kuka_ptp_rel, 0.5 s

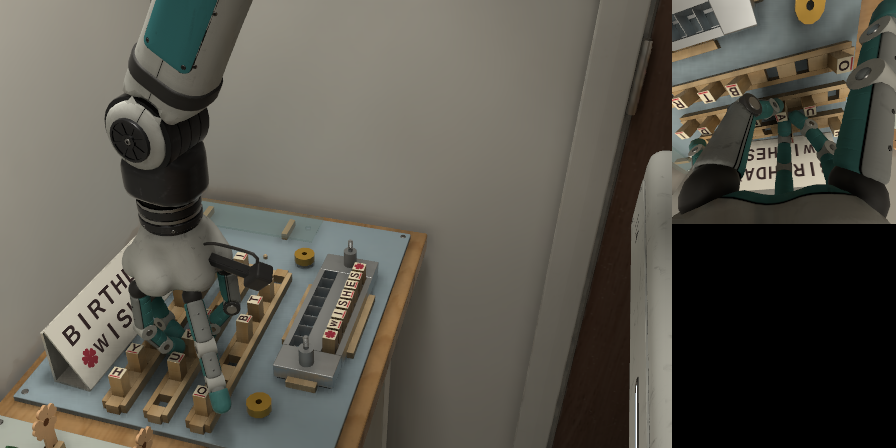R joints 9 48 104 0 28 -34, 568 -80 40, 0 0 -100, 91 42 0, 14, tips 0 -14 147, 110 -36 132, 9 12 147, -8 13 147, -113 -36 129. Torso joints 769. Base. Camera 234 445 597, 25 -78 -57, -95 -31 0

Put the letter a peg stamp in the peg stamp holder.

PTP_REL {A1 -0.01, A2 -0.97, A3 0.40, A4 0.00, A5 0.57, A6 0.01}
GRIP(0.0)
SET_thumb({thumb_x 0.0, thumb_y 2.8, thumb_z -1.2})
SET_index({index_x -6.0, index_y 1.6, index_z 6.1})
SET_middle({middle_x -1.1, middle_y -0.9, middle_z -1.8})
SET_ring({ring_x 0.8, ring_y -2.4, ring_z -2.5})
SET_little({little_x 5.8, little_y 1.1, little_z 4.3})
